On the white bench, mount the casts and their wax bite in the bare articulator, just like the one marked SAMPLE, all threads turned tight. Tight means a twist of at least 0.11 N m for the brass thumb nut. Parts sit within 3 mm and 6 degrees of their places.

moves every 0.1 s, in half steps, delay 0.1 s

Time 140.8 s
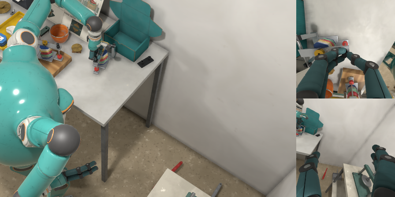C555 R470818400572508569562449441126t500425646i512574647m488574647e462751383 L467873565499600500459500409001t500510645i512493646m488491647e412818613

L503500497
L502504501503500503500
L500506500
L498506499
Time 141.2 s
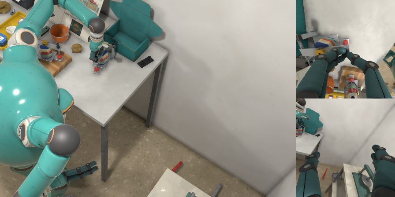C555 R470818400572508569562449441126t500425646i512574647m488574647e462751383 L468874565495600504459502409001t500510645i512493646m488491647e416819612

Lm500507497
L500502500t500494498
Lt500493498i500504498m500508497
hold
Lt500495498i500503499m500506498
Lt500498499i500501500m500502499
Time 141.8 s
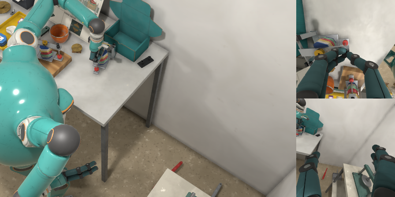C555 R470818400572508569562449441126t500425646i512574647m488574647e462751383 L468874565495600504459502409002t500510645i512492646m488490647e416820612

Lt500501500i500499500m500499500
Lt500503500i500498500m500498500
Lt500504500i500496500m500497500
Lt500505500i500495500m500496500
Lt500512500i500484500m500487499
Lt500516500i500477500m500480499
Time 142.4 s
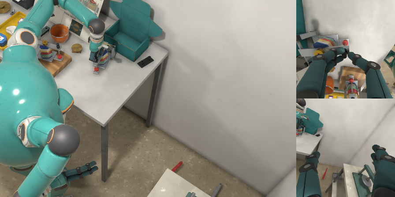C555 R470818400572508569562449441126t500425646i512574647m488574647e462751383 L468874565495600504459502409013t500516646i512487646m488486647e416820612

Li500483500m500484500
Li500491500m500491500
hold
hold
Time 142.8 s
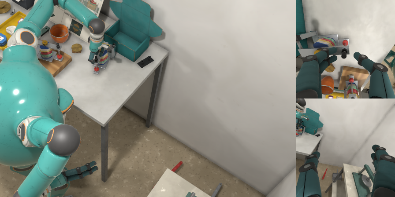C555 R470818400572508569562449441126t500425646i512574647m488574647e462751383 L468874565495600504459502409042t500530645i512470646m488471646e416820612

hold
L500498500
L500494500
L500474500
L499452502
L495436502498500495500
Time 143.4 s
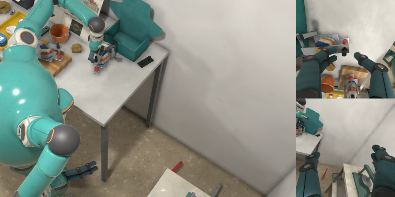C555 R470818400572508569562449441126t500425646i512574647m488574647e462751383 L468869565495600504459502409042t500530645i512470646m488471646e416817612

L489430504494500489500
L483426508491502482500
L480428510486502478500
L481438509486500478500
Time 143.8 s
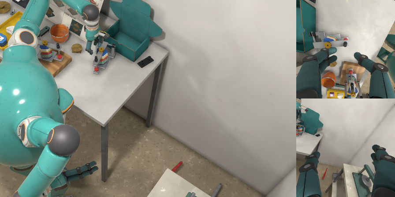C555 R470818400572508569562449441126t500425646i512574647m488574647e462751383 L465853566507600498458501409042t500530645i512471646m488471646e404808614

L484452506491500482500
L492474503495500491500
L499492502497500497500
hold
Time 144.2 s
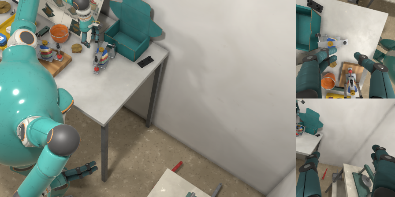C555 R470818400572508569562449441126t500425646i512574647m488574647e462751383 L463847567516598493459500409042t500530645i512470646m488471646e394803613

hold
hold
hold
L500500500
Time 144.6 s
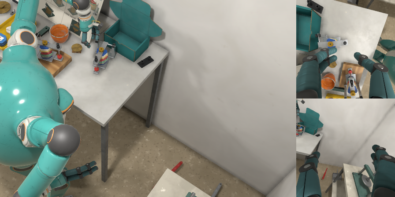C555 R470818400572508569562449441126t500425646i512574647m488574647e462751383 L463847567516598493459500409042t500530645i512470646m488471646e394803613

hold
hold
hold
hold
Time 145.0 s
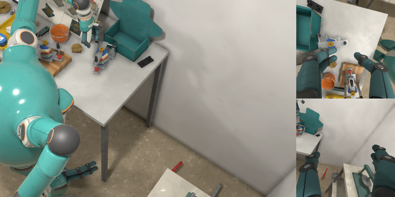C555 R470818400572508569562449441126t500425646i512574647m488574647e462751383 L463847567516598493459500409042t500530645i512470646m488471646e394803613

done
